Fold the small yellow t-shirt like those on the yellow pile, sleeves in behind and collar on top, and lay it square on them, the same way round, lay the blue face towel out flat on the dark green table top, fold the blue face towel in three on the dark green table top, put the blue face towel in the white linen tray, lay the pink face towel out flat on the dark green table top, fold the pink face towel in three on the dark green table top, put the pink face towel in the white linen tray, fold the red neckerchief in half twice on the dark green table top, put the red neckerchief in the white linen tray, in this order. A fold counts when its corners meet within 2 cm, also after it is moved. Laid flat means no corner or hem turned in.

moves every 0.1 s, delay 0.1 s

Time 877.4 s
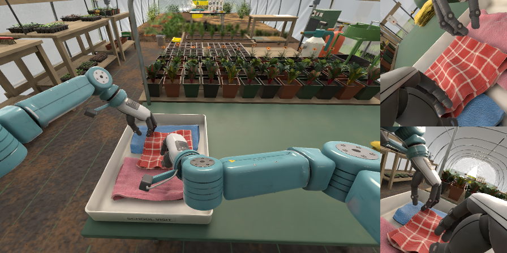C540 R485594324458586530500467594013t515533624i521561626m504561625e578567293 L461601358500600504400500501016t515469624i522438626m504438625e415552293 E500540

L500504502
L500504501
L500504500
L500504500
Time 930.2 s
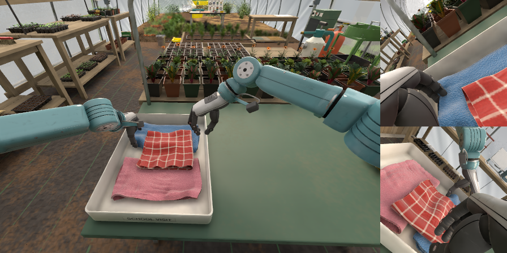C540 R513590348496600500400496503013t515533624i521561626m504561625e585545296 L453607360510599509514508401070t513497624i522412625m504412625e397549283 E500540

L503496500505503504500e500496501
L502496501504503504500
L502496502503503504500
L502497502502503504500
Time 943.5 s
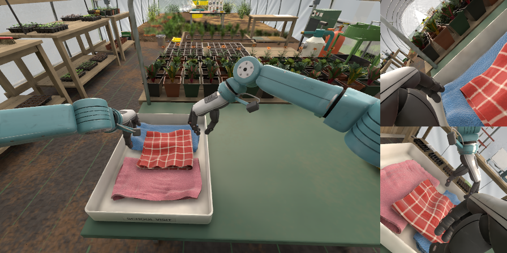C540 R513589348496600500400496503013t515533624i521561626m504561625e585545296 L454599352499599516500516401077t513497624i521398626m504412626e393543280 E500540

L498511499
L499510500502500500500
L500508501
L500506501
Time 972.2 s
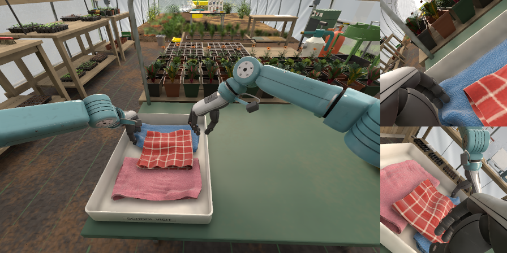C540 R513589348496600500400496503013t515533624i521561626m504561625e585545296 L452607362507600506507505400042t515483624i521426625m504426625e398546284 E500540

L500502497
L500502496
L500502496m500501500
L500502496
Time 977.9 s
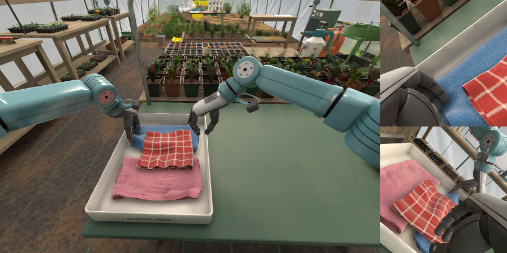C540 R513589348496600500400496503013t515533624i521561626m504561625e585545296 L451604359510597476504476403049t514490624i521426625m504427625e404543288 E500540

L501495499505501502500
L502495499507501502500
L503495499508501502500
L504495498508501503500
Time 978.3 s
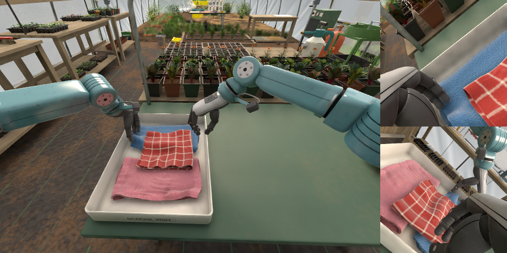C540 R513589348496600500400496503013t515533624i521561626m504561625e585545296 L452602359508599484503484401049t514490624i521426625m504427625e402542287 E500540

L504496498509501503500e495495497
L504496498509501502500
L503496498508501502500
L503496498508501502500
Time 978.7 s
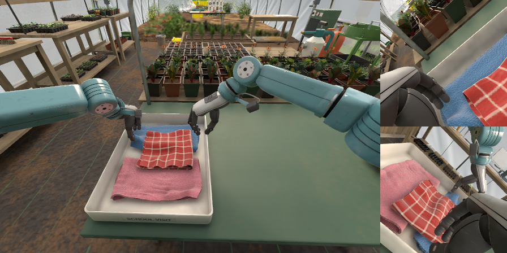C540 R513589347496600500400496503013t515533624i521561626m504561625e585545296 L453600359504600497502497400049t514490624i521426625m504427625e400540285 E500540

L502497498508501502500
L502498498508501502500
L502498499508501501500
L502498499507501501500
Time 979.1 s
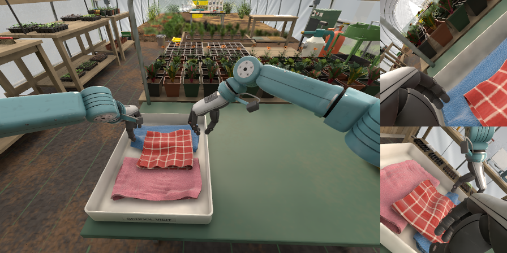C540 R514589347496600500400496503013t515533624i521561626m504561625e585545296 L454599359501600509501509400049t514490624i521426625m504427625e398540284 E500540

L501499499506500501500
L500500499504500501500
L500500499
hold
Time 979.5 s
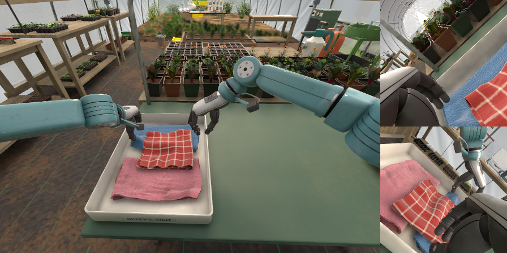C540 R513589347496600500400496503013t515533624i521561626m504561625e585545296 L454598359499599517500517401049t514490624i521426625m504427625e396542283 E500540

hold
L500499501501500500500t501497500i500493500m500493500
L499498502502500500500t501498500i500492500m500491500
L498498502502500500500m500493500
L498497502503500500500
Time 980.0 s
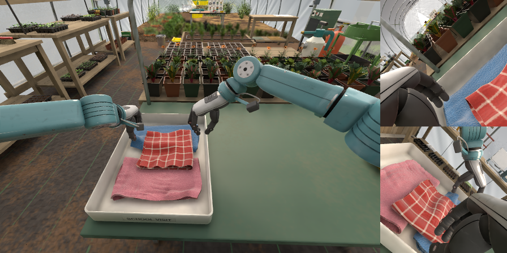C540 R513589347496600500400496503013t515533624i521561626m504561625e585545296 L454598359499598518500518402053t514488624i521421625m504421625e396542283 E500540

L499497503504500499500
L499497503504500499500
L499498503505500500500
L500500502505500500500e499500499
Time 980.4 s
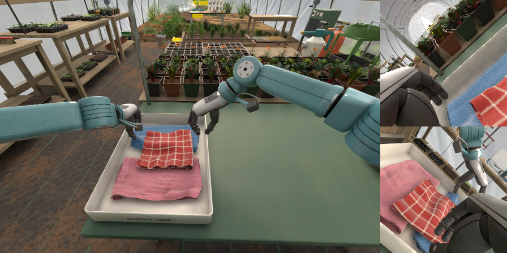C540 R513589347496600500400496503013t515533624i521561626m504561625e585545296 L454596360500597523500523403055t515488624i521418625m504418625e395542282 E500540

L500501502504500500500
L500501501503500500500
hold
hold
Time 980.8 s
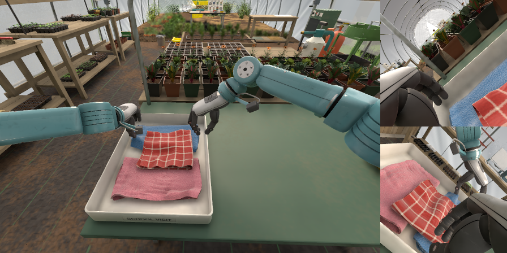C540 R513589347496600500400496503013t515533624i521561626m504561625e585545296 L454597361500596529500529404055t515488624i521418625m504418625e395543281 E500540

hold
L500501500
L500503501
L500504501
L499505501
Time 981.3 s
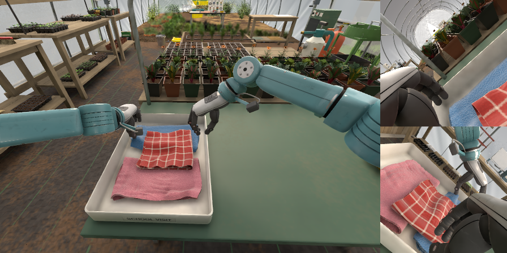C540 R513589347496600500400496503013t515533624i521561626m504561625e585545296 L454597361500596529500529404055t515488624i521418625m504418625e395543281 E500540

L499505501
L500505501
L501504501
L500504501
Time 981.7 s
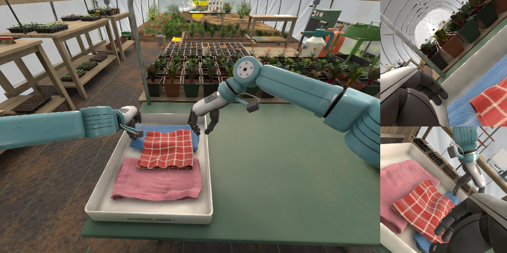C540 R513589347496600500400496503013t515533624i521561626m504561625e585545296 L454599362500596529500529404055t515488624i521418625m504418625e395545282 E500540

L500505501
L500505502
L500505502
L500505501500500501500
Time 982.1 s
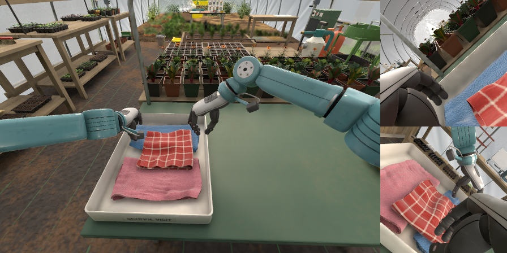C540 R513589347496600500400496503013t515533624i521561626m504561625e585545296 L454601362500596529500529404055t515488624i521418625m504418625e396546282 E500540

L500505500
L499505500
L499506500t501500500
L500506500
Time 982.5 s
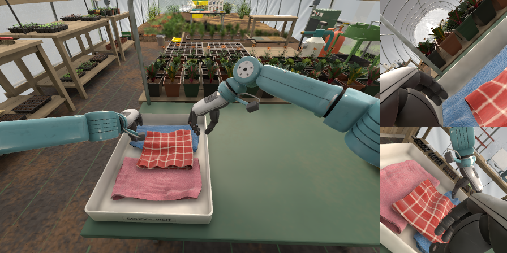C540 R513589348496600500400496503013t515533624i521561626m504561625e585545296 L454603363500596529500529404054t515488624i521418625m504418625e396547282 E500540

L500506500t501502500
L500505500
L500505500
Lt501503500
hold
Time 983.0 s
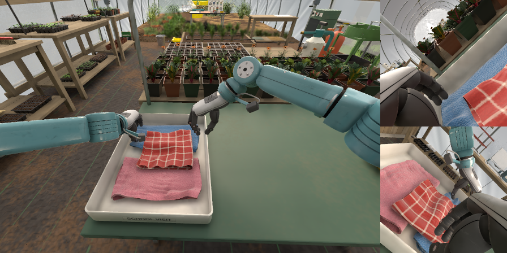C540 R513589348496600500400496503013t515533624i521561626m504561625e585545296 L453604363499596529500529404054t515487624i521418625m504418625e396547283 E500540

Lt501504501
Lt501503500
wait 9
L500504500499500499500
L499504500498499498500
L499504500497497498500t501503501
L499504501496497497500
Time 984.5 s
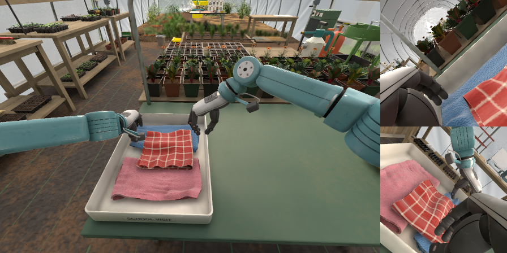C540 R513589348496600500400496503013t515533624i521561626m504561625e585545296 L453604363501596528501528404054t515487624i521418625m504418625e396547282 E500540

L499504501495497497500
L499505500495496497500
L499505501495496498500
L499504501495497498500
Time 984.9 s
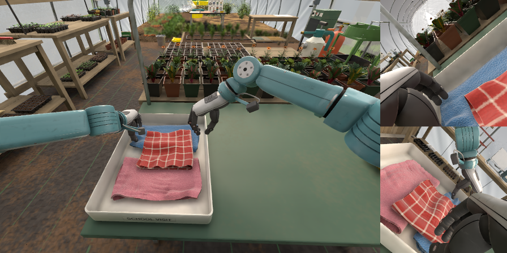C540 R513589348496600500400496503013t515533624i521561626m504561625e585545296 L453604363503598521507521402053t515486624i521418625m504418625e397546283 E500540

L499504501494498499500
L499505501494498499500e505495504
L500505501494498499500
L500505500494498500500
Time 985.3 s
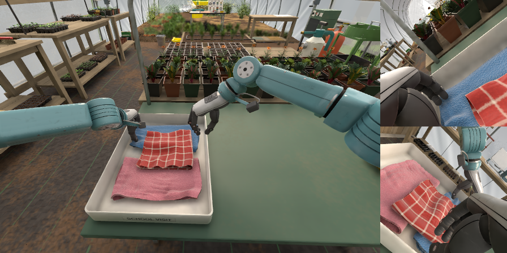C540 R513589347496600500400496503013t515533624i521561626m504561625e585545296 L452605363505599513511512401053t515486624i521418625m504418625e399545285 E500540

L499505500494498500500
L500505500495498500500
L500504500496498500500
L500504500497499500500
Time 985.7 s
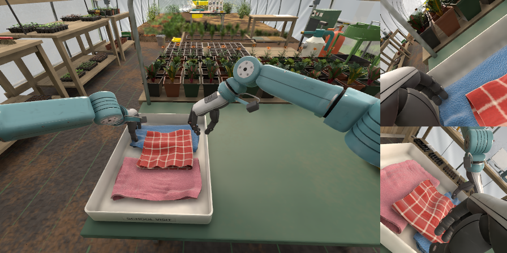C540 R513589347496600500400496503013t515533624i521561626m504561625e585545296 L452606363505600505514504401053t515487624i521418625m504418625e401544286 E500540

hold
hold
L500504500498500499500
L500505500496500499500
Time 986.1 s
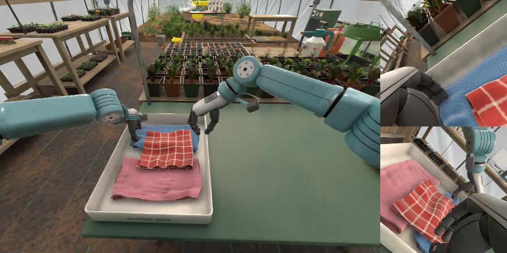C540 R513589347496600500400496503013t515533624i521561626m504561625e585545296 L452606363505600502514501401054t515487624i521418625m504418625e402543287 E500540

hold
hold
hold
hold
Li500491500m500484500
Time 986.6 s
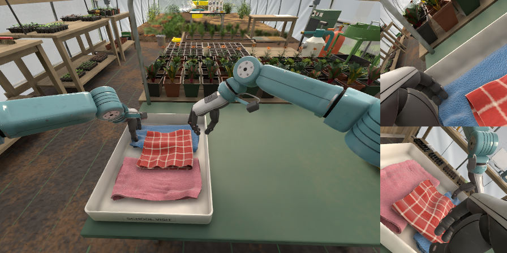C540 R513589347496600500400496503013t515533624i521561626m504561625e585545296 L452606363506600499514498401054t515487624i521418625m504418625e403543287 E500540

hold
Li500492500m500486500
Li500494500
hold
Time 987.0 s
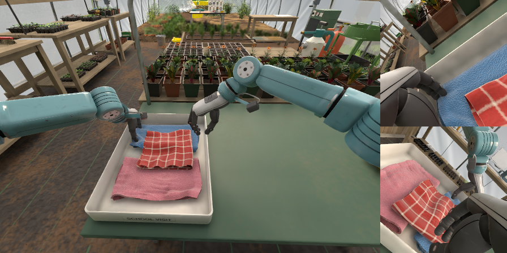C540 R513589347496600500400496503013t515533624i521561626m504561625e585545296 L452606363506600499514498401065t515487624i521410625m504404625e403544287 E500540

Li500495500
Li500495500
Li500495500
Li500495500
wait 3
L500503500498500500500
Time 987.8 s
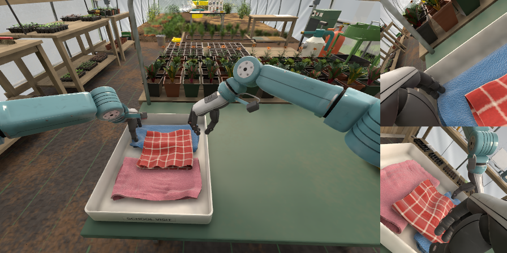C540 R513589347496600500400496503013t515533624i521561626m504561625e585545296 L452606363506600499514498401070t515487624i521402626m504403625e403544287 E500540

L500503500496500499500
L499502501495500499500
L499501501494501499500
L499500501493501499500
